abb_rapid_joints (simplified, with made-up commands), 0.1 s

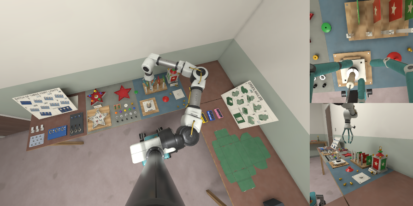R joints 98 37 -100 88 -83 86 -4, 548 -117 258, -1 0 -100, -58 -82 1, 41, tips 0 -27 199, 24 13 199, -23 13 199. Torso joints 428. Base. Camera 38 -23 1147, 35 -10 -93, -28 -96 0
MoveAbsJ [98.2,37.0,-99.6,88.0,-83.4,85.7,-4.4], v10, fine, tool0;
g_MoveTo 41.2;
Set_thumb [0.0,-26.9,199.3];
Set_index [23.7,13.4,199.3];
Set_middle [-23.3,13.4,199.3];
Set_torso [427.9];
Set_base [0.0,0.0,0.0];

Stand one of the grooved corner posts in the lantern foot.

MoveAbsJ [94.3,35.2,-100.2,77.5,-85.7,82.7,-17.8], v500, fine, tool0;
g_MoveTo 41.3;
Set_thumb [0.0,-26.9,199.2];
Set_index [22.9,12.8,199.2];
Set_middle [-23.1,13.2,199.3];
Set_base [0.1,0.0,0.0];
